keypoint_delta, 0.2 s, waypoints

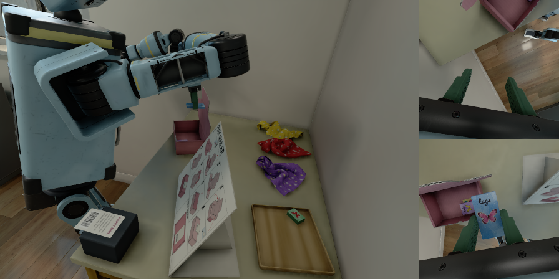R -37 379 918, 11 99 2, 19 0 -98, 37. L -152 384 1254, -2 100 -2, -79 -2 -61, 58. Base. Camera 652, 3 51 86, 100 -7 0

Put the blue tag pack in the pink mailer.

R478534546500500495498500504 L500500500
